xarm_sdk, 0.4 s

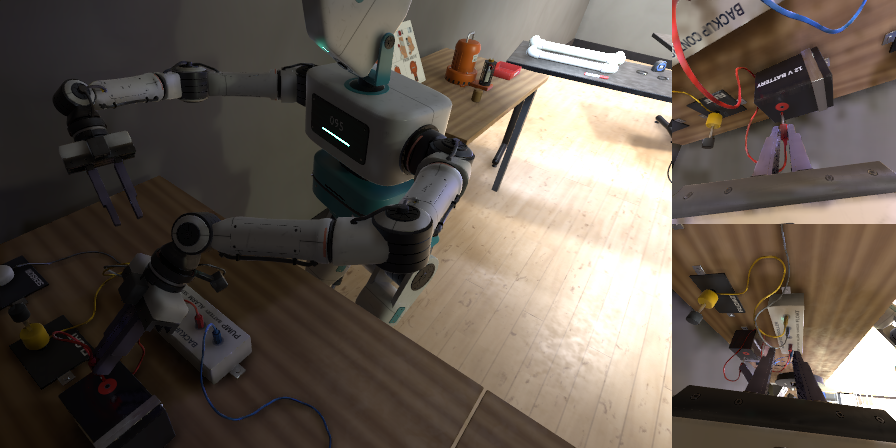R 599 -106 207, -1 70 -71, -100 -1 1, 32. L 731 171 160, 70 -3 -71, 4 100 0, 15. Base. Camera 701 661 762, -51 -58 -63, -79 61 7
right.set_servo_cartesian([598.6, -106.3, 206.9, 179.4, 44.8, -89.8])
right.set_gripper_position(215)
left.set_servo_cartesian([731.3, 171.0, 160.2, 179.8, 44.6, 177.4])
left.set_gripper_position(97)
base.move(0.0, 0.0, 0.0)

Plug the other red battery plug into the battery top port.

right.set_servo_cartesian([598.6, -106.4, 207.0, 179.4, 44.8, -89.8])
left.set_servo_cartesian([731.0, 172.1, 157.3, 179.7, 44.6, 177.4])
left.set_gripper_position(3)
